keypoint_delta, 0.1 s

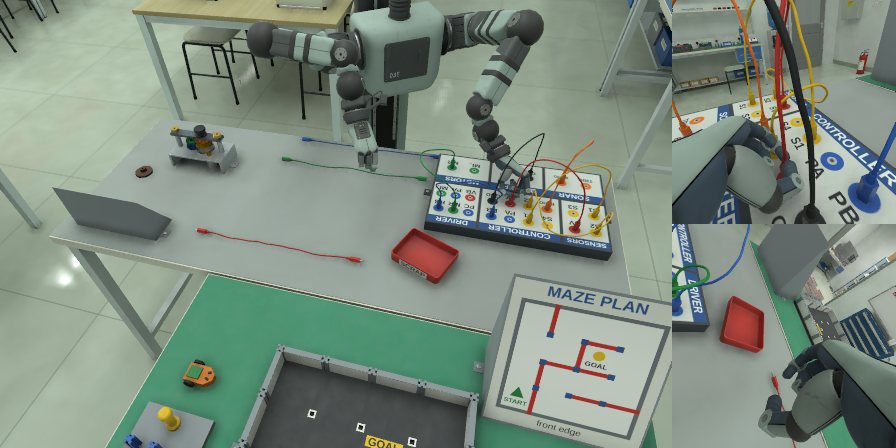R 42 741 898, 0 100 0, 26 0 -97, 14, tips 14 21 90, 14 58 91, 5 37 62, -8 34 55. L 429 867 886, -18 72 -67, -96 3 29, 0, tips 16 -31 89, 16 -47 90, 5 -37 56, -8 -34 50. Base. Camera 925, -4 73 69, 100 5 0

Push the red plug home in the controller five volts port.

R500500499499501505502501497t501500500i500500500m500500500r500500500 L500512502499503502499503502t499498500i500502500m500500499r500499499 B500500500
